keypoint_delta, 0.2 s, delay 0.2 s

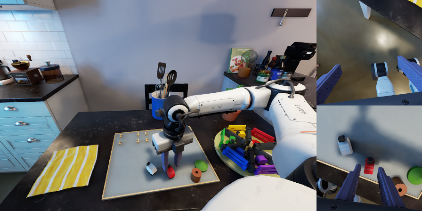R 48 450 305, 0 100 1, 92 -1 39, 38. L -362 326 22, 0 100 0, 74 0 67, 128. Base. Head -42 31. Camera 526, 0 51 86, 100 0 0

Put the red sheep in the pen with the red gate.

R501523500499499500499500500 L500500500
